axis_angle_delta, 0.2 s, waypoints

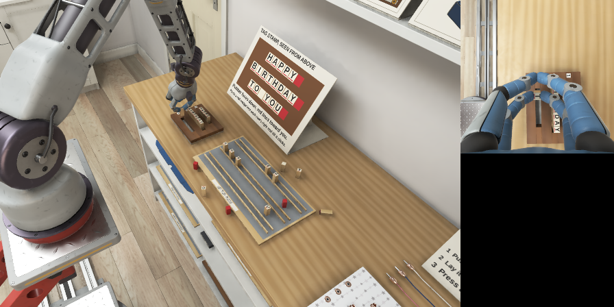R 670 375 84, -1 43 -90, 100 0 -1, 0, tips 18 -5 146, 18 6 145, -18 11 147, -18 -12 146. Base. Camera 295 -554 834, 38 59 -72, 85 -53 1

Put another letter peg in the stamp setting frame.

position: 0.0 -0.1 -1.2; rotation: 0.60 -0.11 -0.79 0.2; gripper: 0.1; thumb: 0.0 1.1 -0.6; index: 0.0 -1.6 -0.9; middle: 0.0 -2.1 -1.0; ring: 0.0 2.1 -1.0
base: 0.0 0.0 0.0
